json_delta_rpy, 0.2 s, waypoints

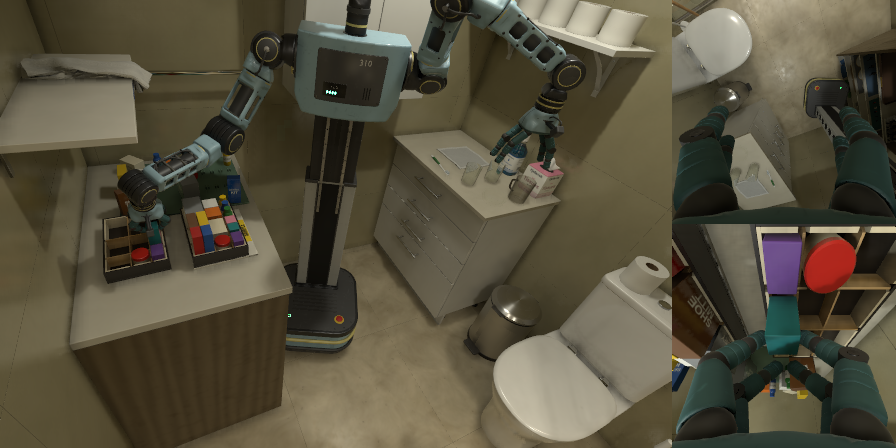R 354 -544 122, -41 -21 -89, 45 -89 0, 28, tips 19 -23 130, 19 21 131, -19 11 128, -19 -9 128. L 326 465 459, 0 0 -100, 0 -100 0, 112, tips 19 66 131, 19 -66 131, -19 -66 131, -19 66 131. Base. Camera 1164 -81 863, -77 8 -64, 0 99 13

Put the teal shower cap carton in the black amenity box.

{"right": {"position": {"x": 0.0, "y": 0.0, "z": -20.0}, "rotation": {"roll": -0.7, "pitch": -0.2, "yaw": -0.4}, "grip": 0.12, "thumb": {"thumb_x": 0.0, "thumb_y": 7.4, "thumb_z": -1.5}, "index": {"index_x": 0.0, "index_y": -11.8, "index_z": -4.2}, "middle": {"middle_x": 0.0, "middle_y": 0.2, "middle_z": -0.3}, "ring": {"ring_x": 0.0, "ring_y": 0.2, "ring_z": 0.0}}, "left": {"position": {"x": -0.1, "y": 0.7, "z": -0.3}, "rotation": {"roll": 0.0, "pitch": -0.1, "yaw": 0.0}}, "base": {"forward": 0.0, "left": -0.1, "turn_left": 0.0}}
